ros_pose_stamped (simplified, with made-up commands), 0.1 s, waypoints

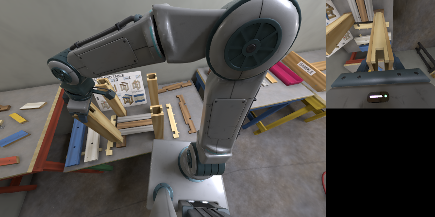R 193 473 441, -8 39 -92, -98 -21 0, 57. Base. Camera -7 154 819, 53 3 -85, 5 -100 0
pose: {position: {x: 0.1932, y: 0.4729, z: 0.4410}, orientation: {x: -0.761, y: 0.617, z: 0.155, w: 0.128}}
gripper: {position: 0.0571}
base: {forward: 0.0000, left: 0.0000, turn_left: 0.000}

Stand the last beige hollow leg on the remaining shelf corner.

pose: {position: {x: 0.1934, y: 0.4720, z: 0.4291}, orientation: {x: -0.756, y: 0.622, z: 0.155, w: 0.130}}
gripper: {position: 0.0471}
base: {forward: 0.0002, left: 0.0000, turn_left: 0.001}
